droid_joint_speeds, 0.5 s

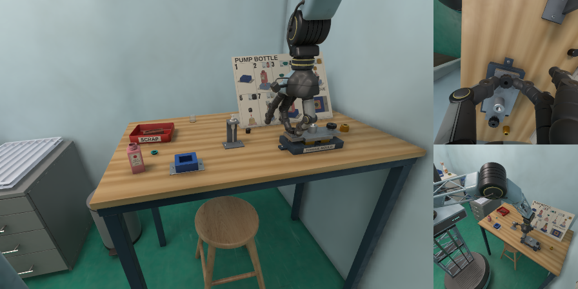R joints -34 70 28 88 131 -35 162, 491 578 75, 0 1 -100, -28 96 1, 24, tips 0 -24 176, 30 96 176, 0 23 178, -30 94 176. Torso joints 772. Base. Camera 183 -10 338, 9 89 -45, 99 -12 -4

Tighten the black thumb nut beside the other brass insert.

[0.00, 0.00, 0.00, 0.00, 0.00, 0.00, -0.01, 0.74, 0.000, -0.033, 0.007, 0.000, 0.035, -0.018, 0.000, 0.041, 0.010, 0.000, 0.034, -0.018, 0.000, 0.000, 0.000, 0.000]
